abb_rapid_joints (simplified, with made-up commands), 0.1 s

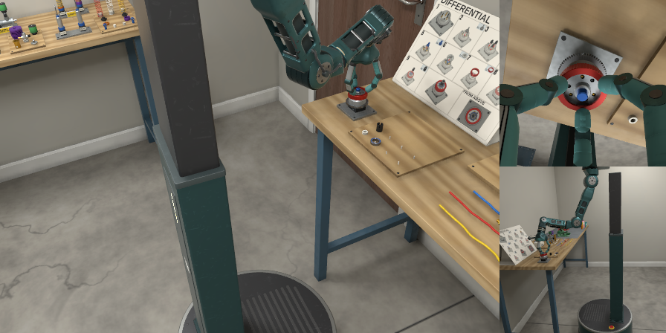R joints -23 18 85 35 -84 119, 455 224 75, 0 0 -100, -7 -100 0, 37, tips 0 -27 153, 24 14 152, -23 13 152. Torso joints 826. Base. Camera -255 -895 830, 23 75 -63, 94 -35 -6
MoveAbsJ [-22.6,18.1,85.2,35.3,-84.3,118.9], v10, fine, tool0;
g_MoveTo 37.4;
Set_thumb [0.0,-26.7,152.6];
Set_index [23.7,13.7,152.4];
Set_middle [-23.3,13.4,152.2];
Set_torso [825.6];
Set_base [0.0,0.0,0.0];

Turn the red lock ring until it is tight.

MoveAbsJ [-26.5,13.1,91.9,18.9,-69.7,150.9], v800, fine, tool0;
g_MoveTo 38.0;
Set_thumb [0.0,-27.5,153.0];
Set_index [24.4,13.5,152.9];
Set_middle [-23.7,13.9,152.4];
